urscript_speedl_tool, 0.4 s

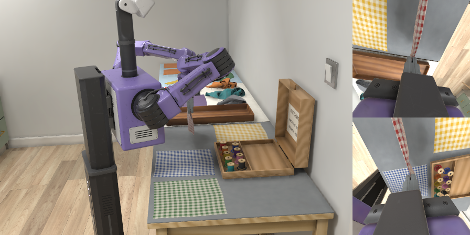R 34 579 1691, 2 100 0, 100 -2 1, 2. L 31 580 1880, 1 100 0, -100 1 -1, 2. Base. Camera 762, -2 34 94, 100 5 0

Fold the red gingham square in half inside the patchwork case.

speedl(in_tool([-0.114, 0.090, -0.029, -0.10, 0.01, -0.01]), a=5) # right
rq_move(252) # right
speedl(in_tool([0.113, -0.089, -0.030, 0.11, 0.00, -0.01]), a=5) # left
rq_move(255) # left
set_base([0.000, 0.000, 0.000])
